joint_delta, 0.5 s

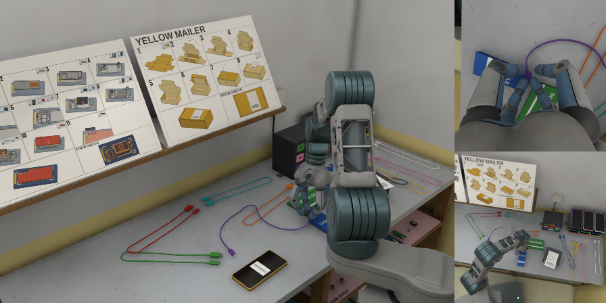R joints -5 62 30 109 -5 47 -12, 434 -265 49, -1 13 -99, 75 -66 -9, 17, tips 0 -25 158, 25 0 157, 0 11 155, -18 0 160. Torso joints 578. Base. Camera 37 814 854, 48 -74 -47, -85 -53 -1

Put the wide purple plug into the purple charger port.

R567432547417531544299496t500500500i500500500m500496498r512501494 B500500500
